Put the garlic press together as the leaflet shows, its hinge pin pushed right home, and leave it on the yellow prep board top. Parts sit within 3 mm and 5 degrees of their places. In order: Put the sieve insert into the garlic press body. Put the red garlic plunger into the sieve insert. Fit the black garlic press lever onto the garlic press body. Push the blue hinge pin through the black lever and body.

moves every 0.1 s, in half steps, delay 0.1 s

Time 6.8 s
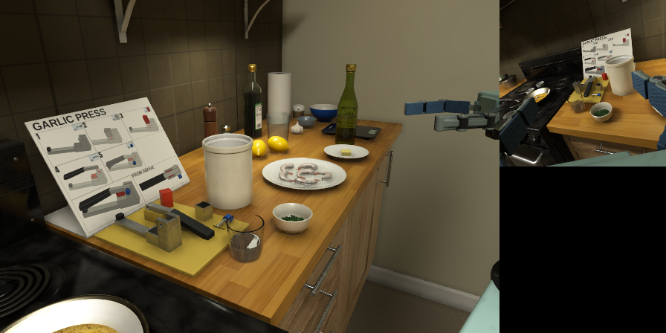C521 R574531410400506508508505600138e622453363

hold
B501498502
B503494506
B506488512
B509482518
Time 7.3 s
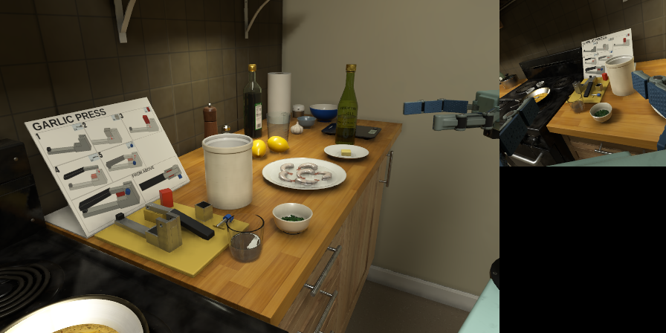C521 R574531411400506507507505600138e622453364

B512477524
B515472528
B517469532
B518467534
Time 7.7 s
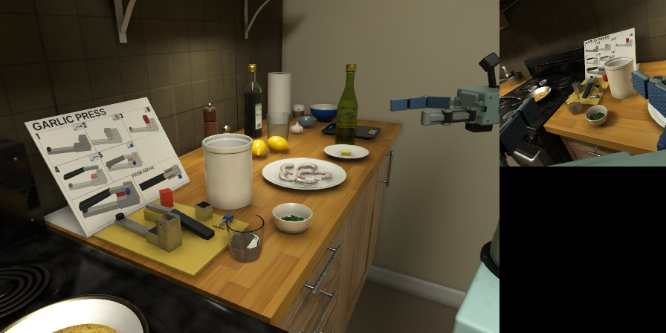C521 R571531421400506499499505600138e623453376

B518466535
B518466535
B518467534
B517468533
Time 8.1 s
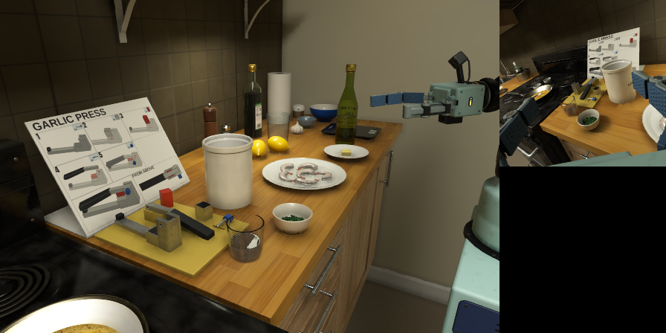C521 R566531434401506488488505599138e623453395

B515472529
B513476525
B511480521
B507485515
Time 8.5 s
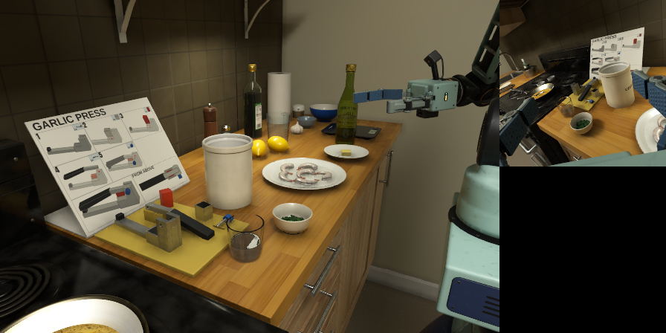C521 R561531445402506479480505598138e621453411

B504491509
hold
hold
hold
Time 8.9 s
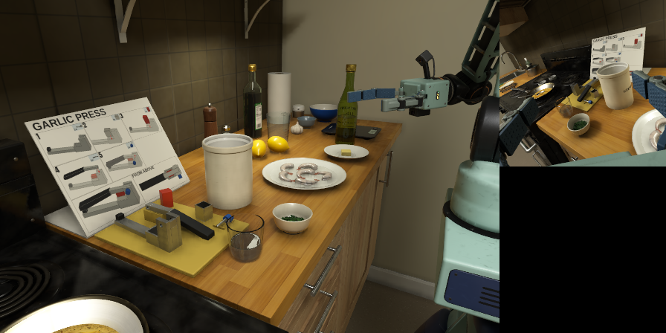C521 R560531447403506477477505597138e620453417

hold
hold
R498504486506490499460
R496508470514480500460
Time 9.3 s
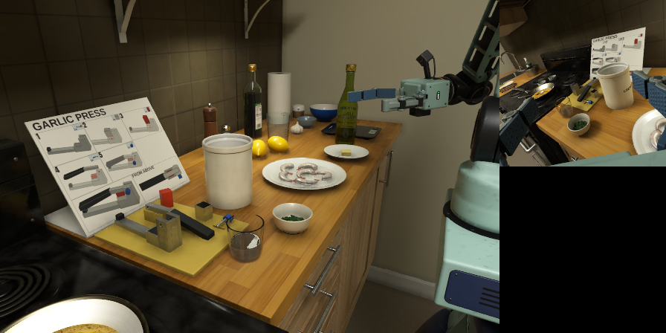C521 R560531447403506477477504597138e620453416

R492512457522468501460
R490514443528458500460
R491516437530454500460
R495516438531454502460
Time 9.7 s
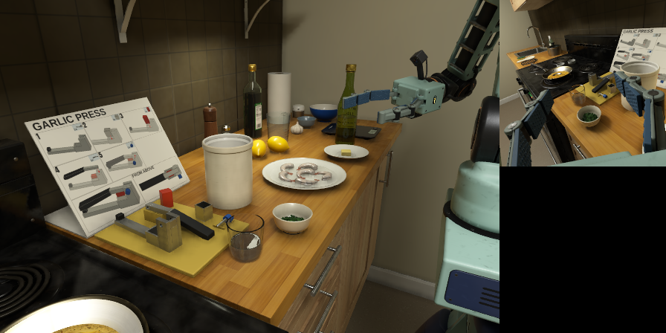C521 R558534436412513454452487587092e618453418

R502514443531452504460
R507512449531452506468
R511512452529452508500
R514512458528452510500
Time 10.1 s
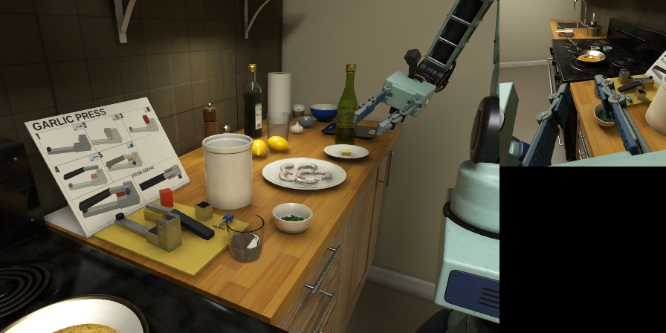C521 R559537424433524430426467559038e613452418

R517510463526454510500
R517510467526454512500e487494492
R520510471526452514500e489494492
R519510479525452517500
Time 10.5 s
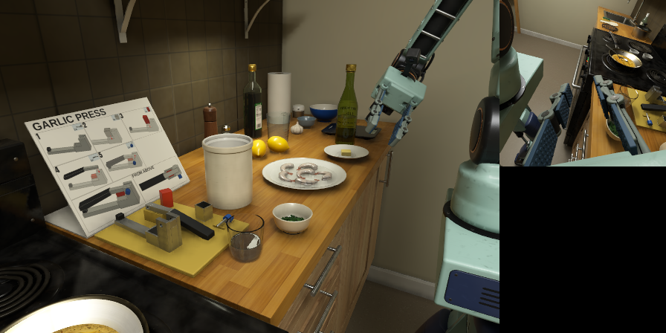C521 R562540415458535416415451522038e609451417

R520510485523452517500
R521510489523452517500
R517508493521452519500
R516510496521452521500
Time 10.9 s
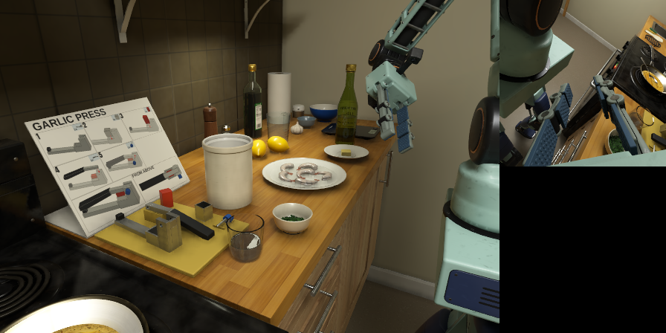C521 R567542412484547413422440481038e606450415

R512512502519452519500
R511510506519452519500
R506510511517452520500
R502512514515452522500
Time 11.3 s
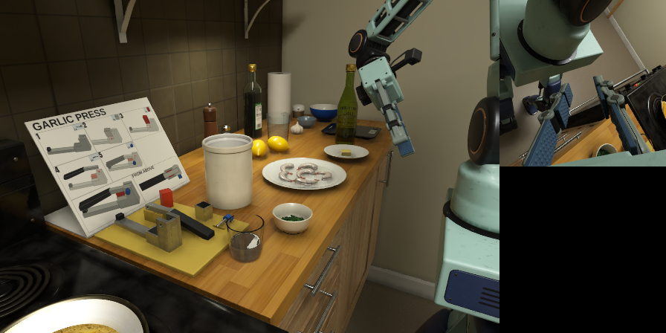C521 R569544413507559419446434447038e602448412

R498512516515450522500
R495512519515450522500e492496489
R489512520513452520500
R483514525513450522500
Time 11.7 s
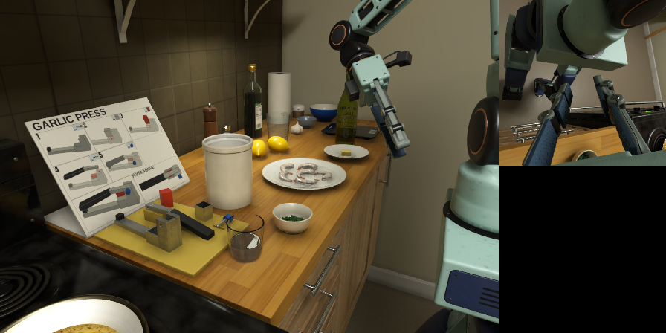C521 R569547417525570433482435426038e599447410

R477514526513448522500
R473514524511450521500
R468514527511450521500
R464514528511450523500
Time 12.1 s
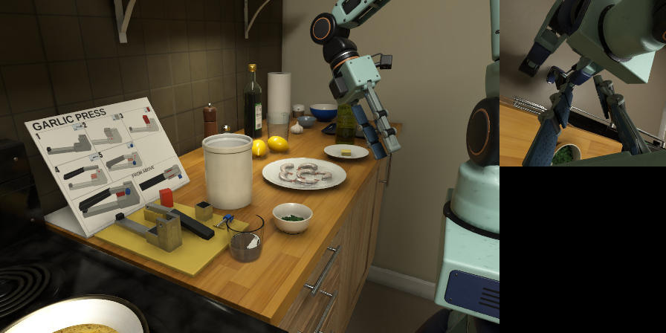C521 R564550422535580451522442421038e597447409

R455514525511450523500
R451514523509450521500e495502507
R445514524509448519500
R439514525511448519500
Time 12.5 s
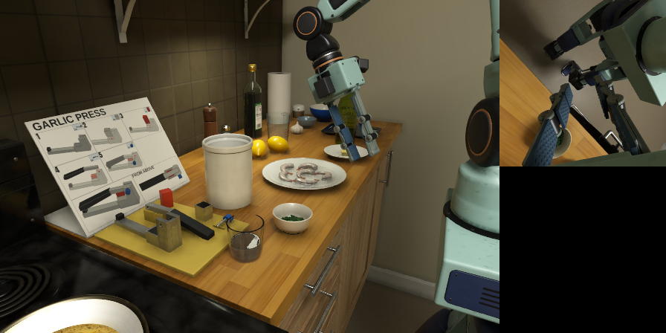C521 R554553428537589472559454434038e595447409

R434514520509450521500
R432512518509450521500
R427512515511448519500
R421512512511448519500
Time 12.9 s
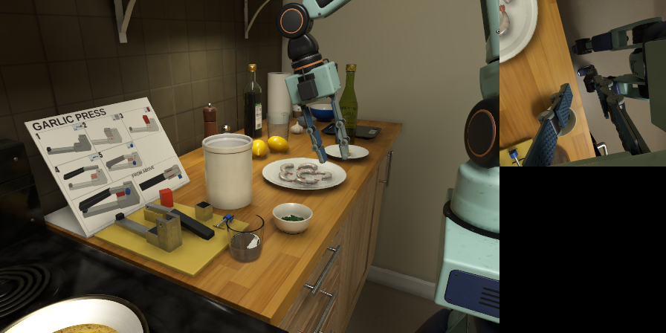C521 R539556433530595492586469460038e592448413

R416510508511448519500
R412510505511448519500e483512521
R407508499511448519500e481514523
R406506495511448519500
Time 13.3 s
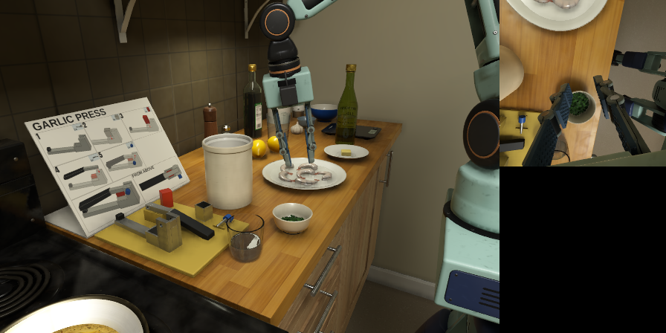C521 R521559434518598509598483496038e587451417

R406504492511448519500
R403504486513448520500
R402502482513450520500
R401498476515448518500
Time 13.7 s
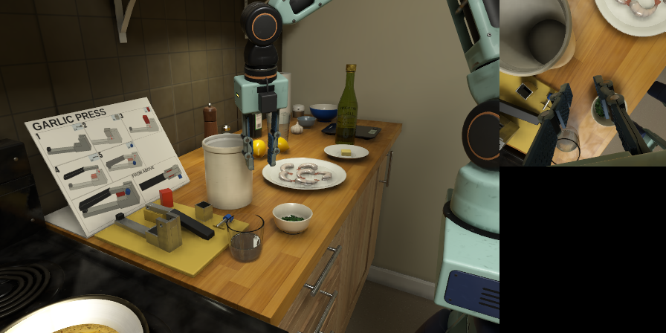C521 R500560432498598521594494534038e581454421

R399498472515448518500
R399500470515450518500
R418516476512458516500e466520515
R441532482508470513500
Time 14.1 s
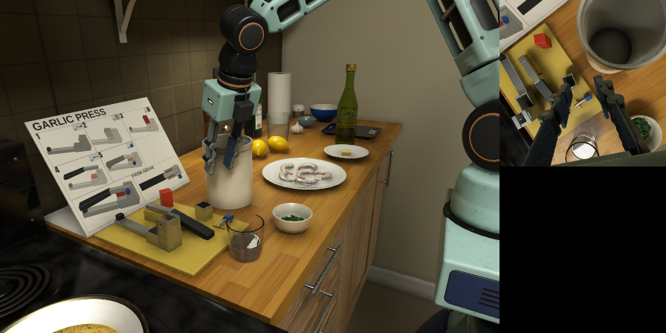C521 R478560426477594527575499567038e573457423

R466536491505482507500
R490530497
R500520500
R502512502
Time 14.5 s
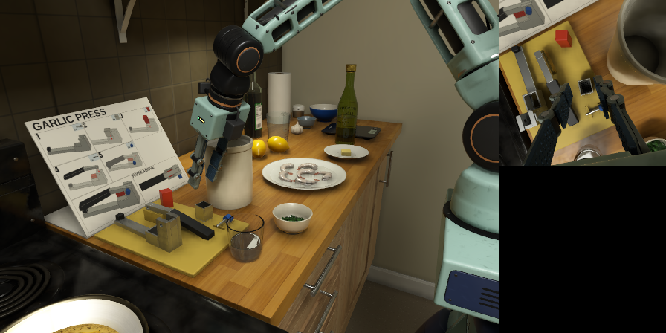C521 R471567424470592527567499575038e567461425

hold
hold
hold
hold
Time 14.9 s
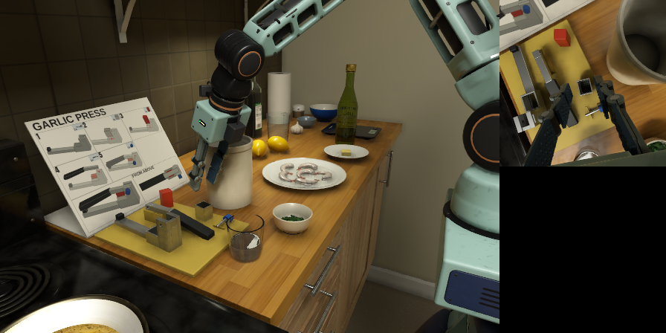C521 R472568425470591527567500574038e566461425

R498508502
R496520503
R491534505
R491542505500500502500
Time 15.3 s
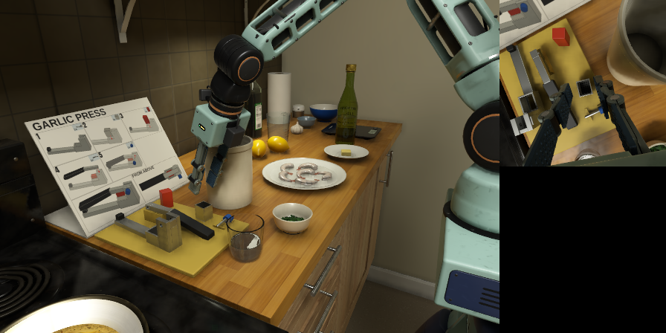C521 R471571425470592527567500574038e565462426

R493540505
R494534503
R496526503
R498520502
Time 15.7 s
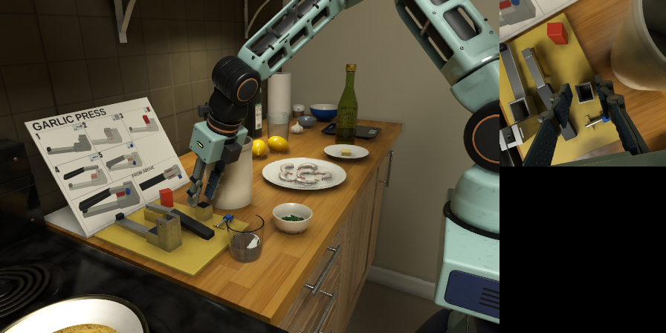C521 R469579426470591527567500574038e561466428

R500512502
R500508500
hold
hold
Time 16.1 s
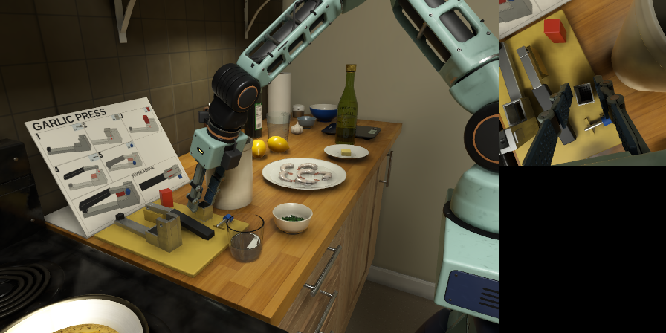C521 R469582427469591527567500574038e559467428

R500500500500500500480
hold
hold
hold
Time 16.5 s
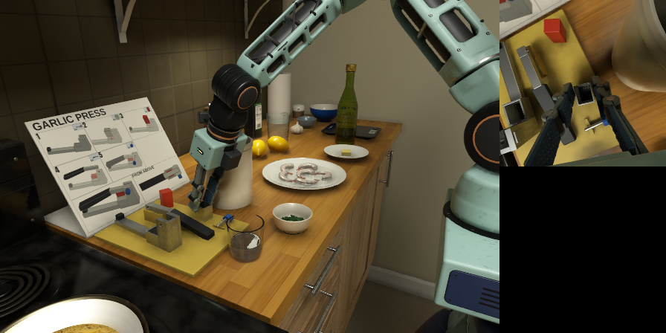C521 R469582427469591527567500574026e559467428

hold
hold
hold
hold
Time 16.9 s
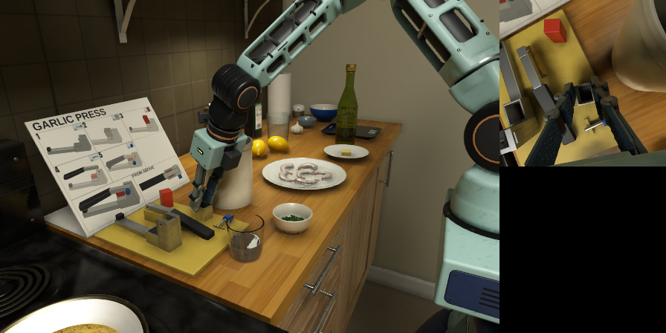C521 R469582427469591527567500574026e559467428

R500480500e511496504
R498458498
R493434495
R481422483500496500500
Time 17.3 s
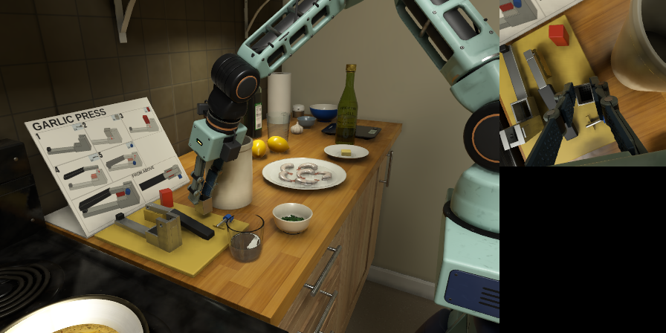C521 R469575426469591527567500574026e561466428

R460446459500492500500
R437480441500490500500
R425498430500490500500
R429502430500490500500e433536487
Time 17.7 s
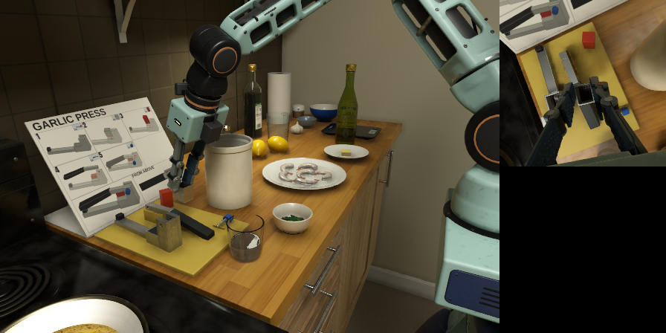C521 R458566416468591525562500578026e558465425

R445514439500490502500
R463528455500492502500
R484528474
R498524488
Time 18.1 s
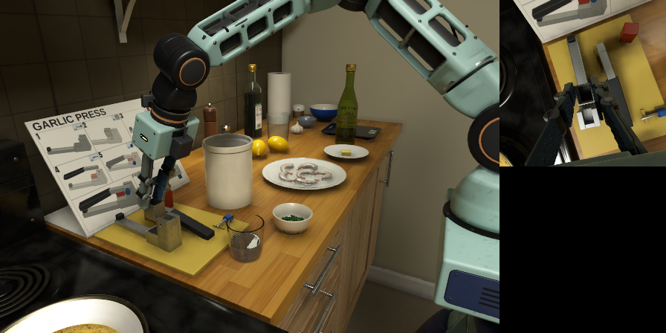C521 R448570404467591523557500582026e545472422

R503516495
R504510499
hold
R500502502
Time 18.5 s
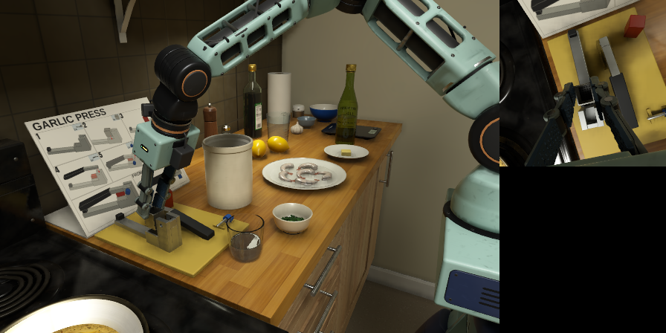C521 R448573404467591523557500582026e544473421

hold
hold
hold
R502502498
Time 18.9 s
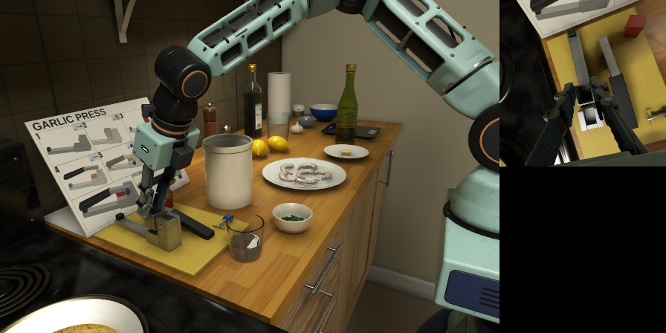C521 R448573404467591523557500582026e544473422

R503506495
R505508495
R506508497
R504510497
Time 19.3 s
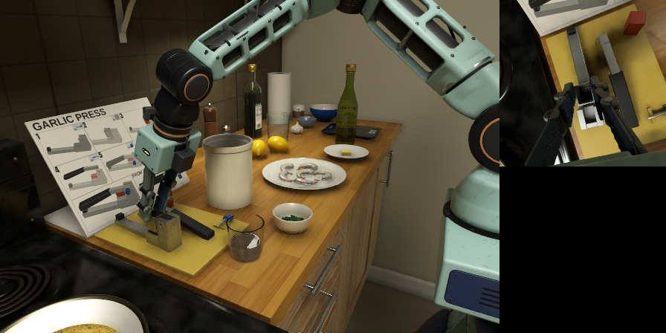C521 R449574403467591523557500582026e544473421

R500510498
R498510500
R500510500
R500510500
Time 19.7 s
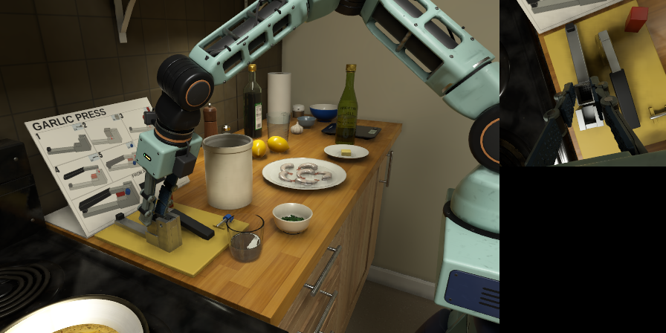C521 R449577403467591523557500582026e543474421

R500510500
R500510500
R500510500
R500510500
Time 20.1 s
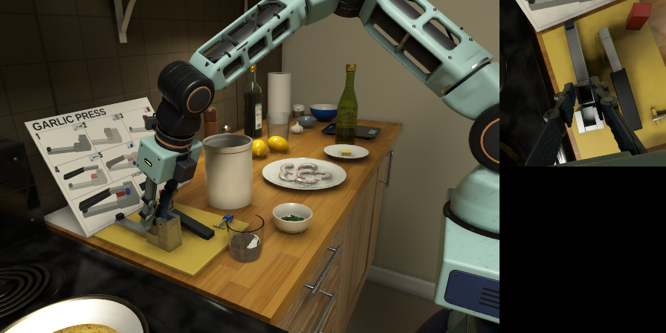C521 R449579403467591523557500582026e542475421

R500510500
hold
hold
hold
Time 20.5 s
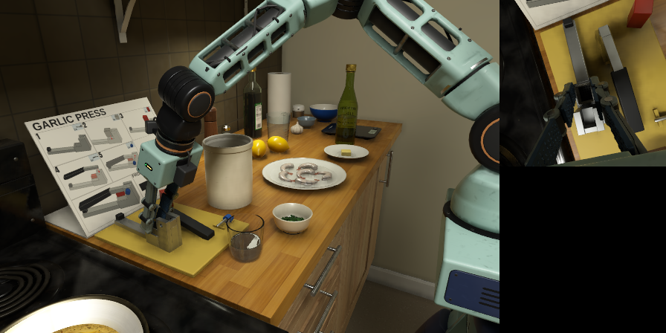C521 R449580403467591523557500582026e541475421

R500500500500500500510
R500500500500500500509
hold
hold
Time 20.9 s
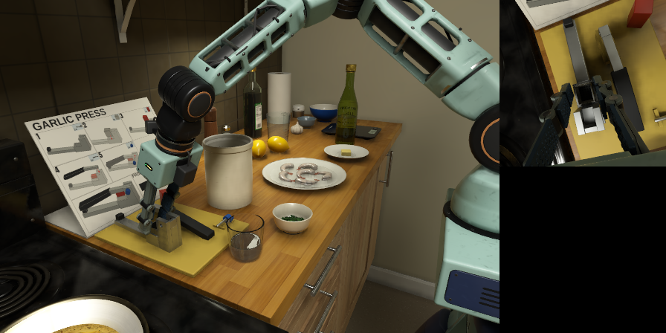C521 R449580403467591523557500582035e541475421

hold
hold
R500480502498502500500
R499458504498508500500e514488502
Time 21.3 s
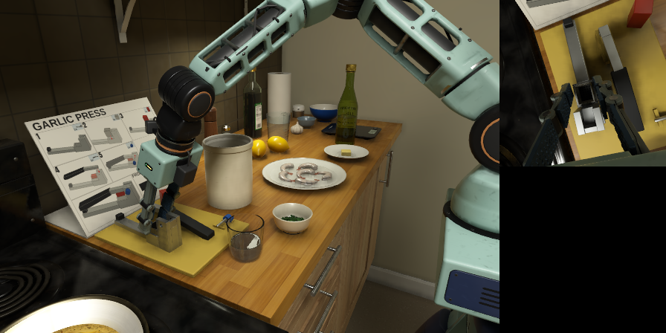C521 R449580403467591523557500582035e541475421

R498444516496526501500
R496446531494544499497
R493464535492552499500
R493484537490556499500
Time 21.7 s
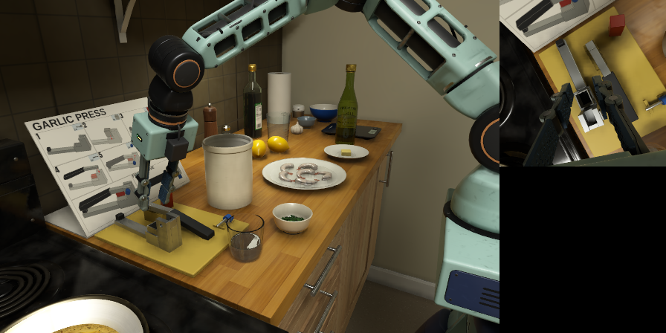C521 R448569408472592527575503566033e544473420

R494496539490556499500
R493500537492554501500
R496502539492556501500e476524500
R495500537490556499500
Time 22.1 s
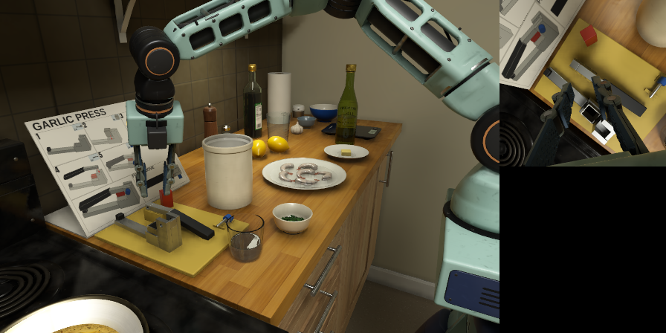C521 R447568416484594529596507528032e539475418

R496500539490554499500
R495502537492556499500
R495502537492556501500
R494502539492556501500
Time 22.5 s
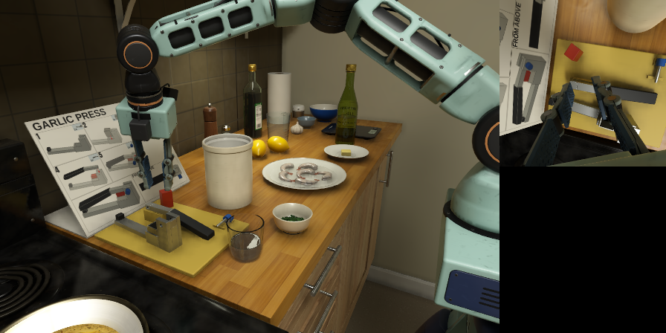C521 R446568424497597526599507485032e534481418

R496500539492556499500
R495500537490554499500
R493500535490554501500
R495500535492554501500
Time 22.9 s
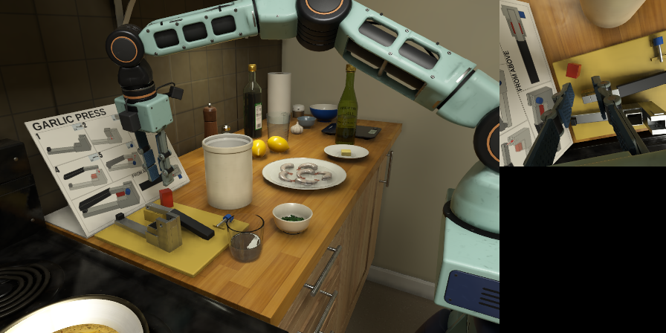C521 R445568432506598518584505445032e528489418

R495502533494550499500
R496502527494542499500
R497502519496528501500
R497502510498516502500
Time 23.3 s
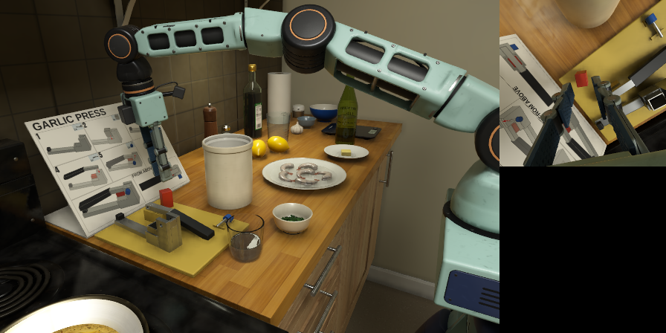C521 R444568439511599509559500420032e523499417

R499504506500508500500
R501506504
R500504500500500500500
hold
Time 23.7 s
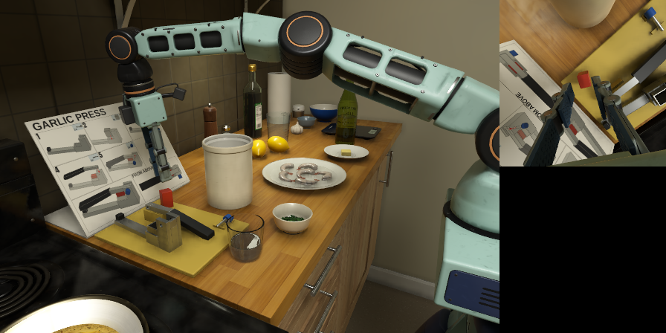C521 R444569440512599508555500416032e522501417

hold
hold
R500512500
R502524500500498500500
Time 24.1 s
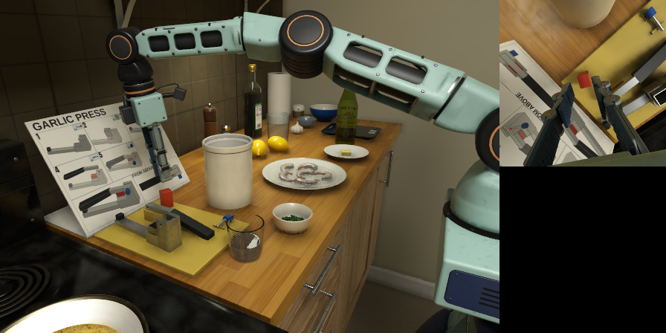C521 R444569440511599508555500416032e522501417

R502532500500496498500
R502534500e502514514
R502532500e502512514
R502524502
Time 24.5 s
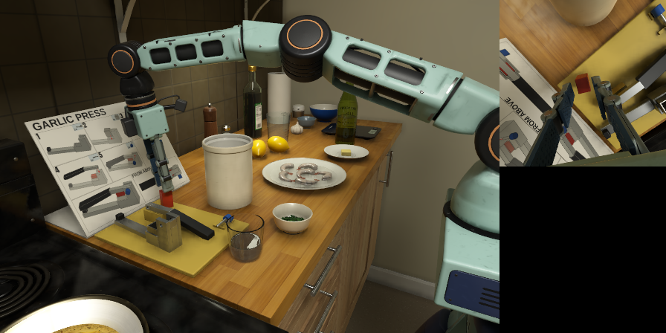C521 R444576440512599508557500417032e522503419

R500516500
R500510498
hold
hold
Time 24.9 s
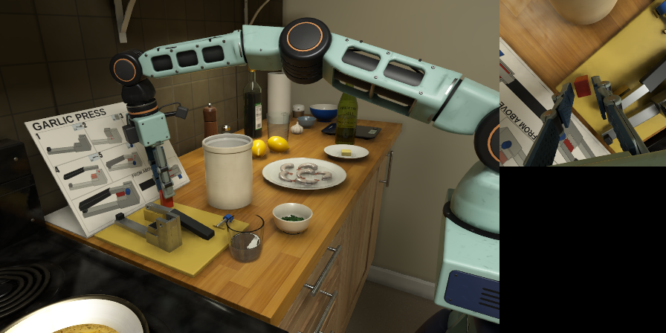C521 R444579440512599508556500417032e522504420

hold
R500500500498500500481
hold
hold
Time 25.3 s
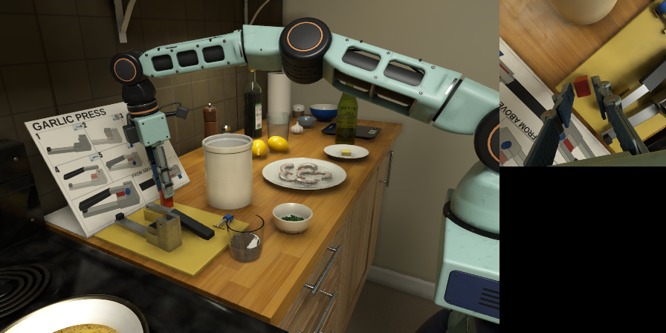C521 R444579440512599507556499417029e522504421

hold
hold
hold
hold
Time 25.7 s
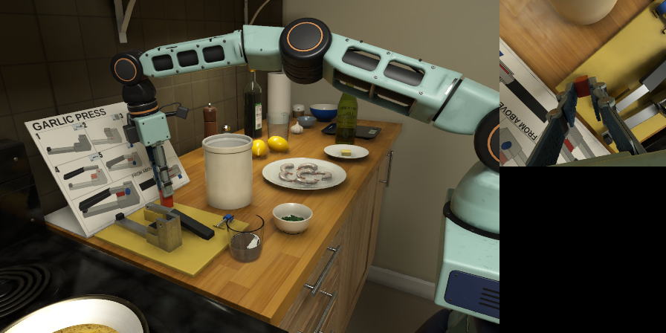C521 R444579440512599507556499417021e522504421

R500500500500500500490
hold
hold
hold
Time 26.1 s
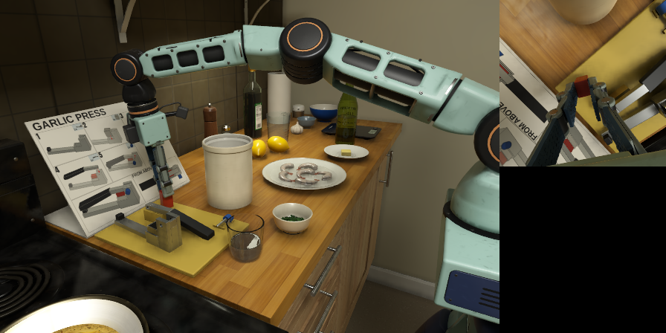C521 R444579440512599507556499417021e522504421

hold
hold
hold
hold
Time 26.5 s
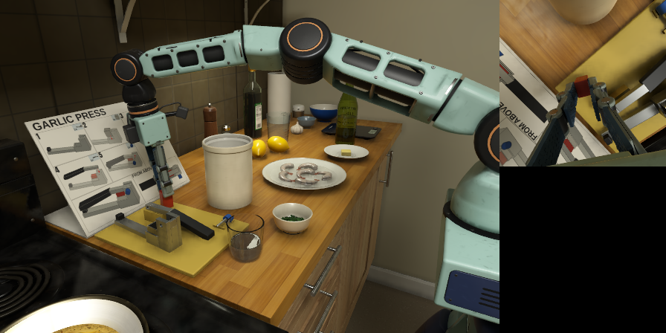C521 R444579440512599507556499417021e522504421

R500480500500498500500
R499456496500494500500
R502436484500476500500
R502434473502458500500
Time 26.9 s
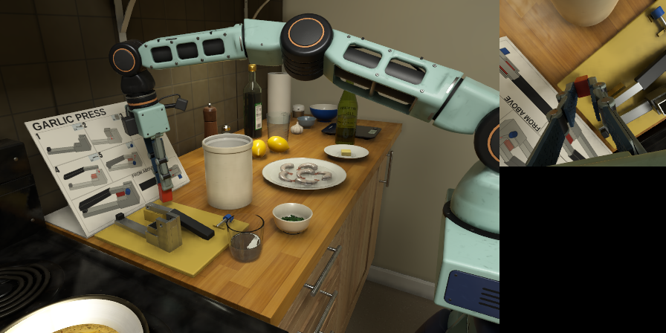C521 R444573439511599507560499420021e523502420

R503450467502450500500
R503474463500446498500
R503490463498444498500
R503496463498444500500
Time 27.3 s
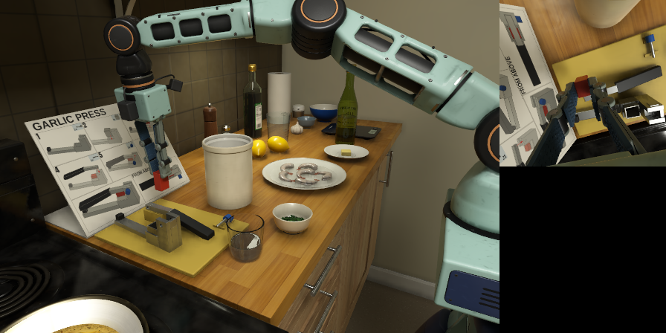C521 R445564431508599512586499450021e526492418

R503498465498444500500
R503500463500444500500e518482512
R502500461500444500500
R502498461498444500500
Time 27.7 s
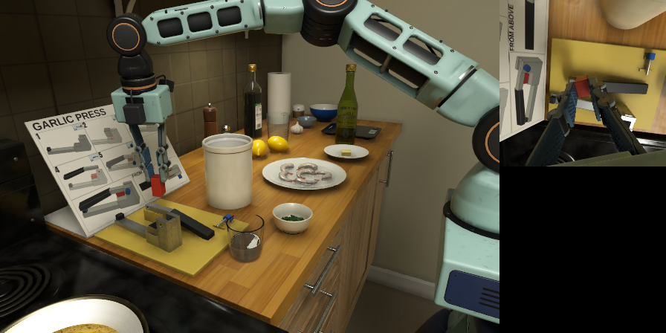C521 R446564423502599514600499491021e531487420

R503498463498444500500
R505500463500444500500
R503500463500444500500
R502500461498444500500
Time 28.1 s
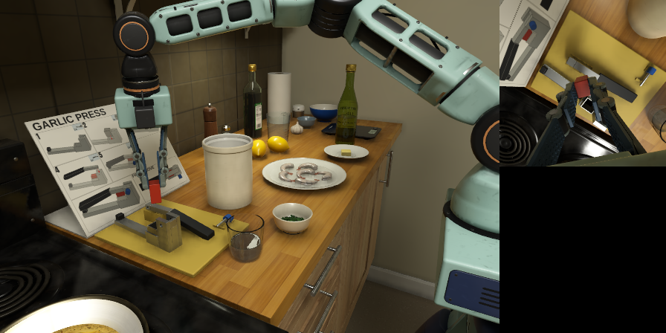C521 R446563415496599513594499534021e534483421

R503500463498444500500e510500515
R503500463498446500500e508502515
R505504465500450500500e506502511
R505508467500456500500
